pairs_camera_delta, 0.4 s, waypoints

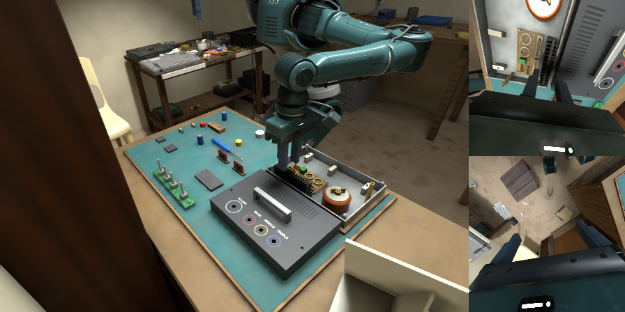R -156 -595 1137, 6 81 58, 24 55 -80, 110. L 127 12 632, 7 81 58, -79 40 -47, 30. Base. Camera 477, -6 -81 -58

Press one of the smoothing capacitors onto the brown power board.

R: position x=+0 y=+0 z=+0 | L: position x=-118 y=-63 z=+85 rotation rx=+0.6 ry=+5.8 rz=+4.7 | base forward=+0 left=+0 turn_left=+0.0
